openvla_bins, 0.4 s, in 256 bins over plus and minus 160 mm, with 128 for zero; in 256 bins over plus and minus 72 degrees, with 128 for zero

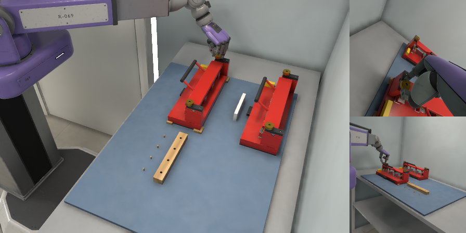R 168 -239 1248, 0 71 70, 86 36 -37, 2, tips 13 31 121, 17 65 123, 7 33 70, -8 29 64, -17 31 57. Base. Camera 820, 0 -72 -69

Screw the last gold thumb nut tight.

128 127 128 127 151 150 0 129 128 128 128 128 128 128 128 128 128 128 128 128 128 128 128 128 128
